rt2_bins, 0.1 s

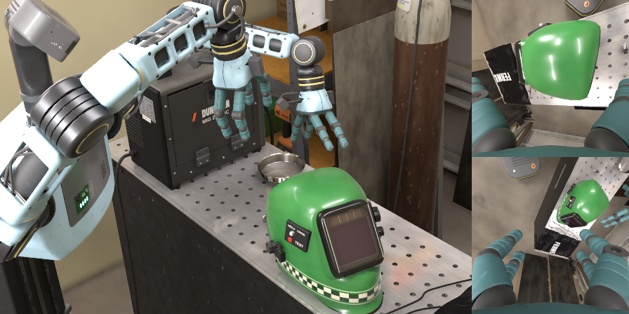R 436 44 566, 11 16 -98, 21 96 18, 81, tips 19 -48 131, 19 50 132, -19 50 132, -19 -50 132. L 514 375 314, 14 -31 -94, -57 75 -34, 112, tips 18 94 113, 19 -94 113, -19 -94 114, -19 93 114. Camera 737 -1091 1181, -24 83 -51, 97 24 -7

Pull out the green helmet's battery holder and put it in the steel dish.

0 127 133 121 139 124 114 105 128 128 128 128 128 128 128 128 128 128 128 128 123 132 129 109 125 141 0 128 128 128 128 128 128 128 128 128 128 128 128
